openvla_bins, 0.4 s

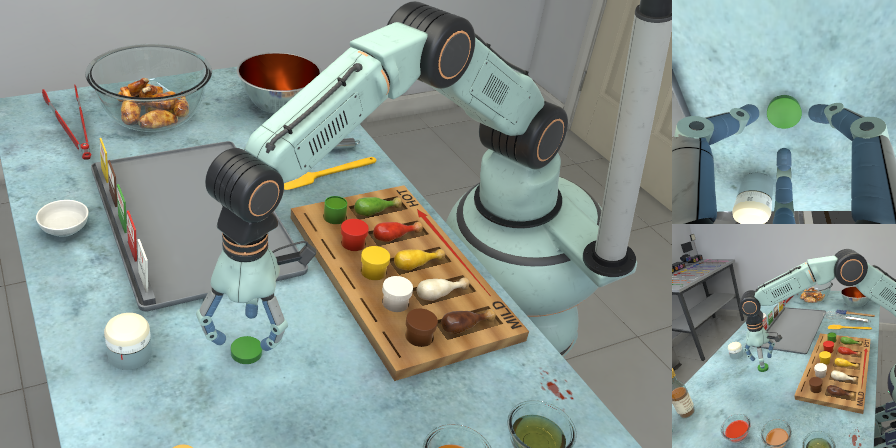R -129 150 1145, -6 79 61, -11 60 -79, 60, tips 0 -38 146, 33 19 146, -33 19 146. Base. Camera 871, 7 -79 -61

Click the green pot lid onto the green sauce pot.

128 144 140 128 128 128 92 128 131 128 125 126 128 131 126 128 128 128 128
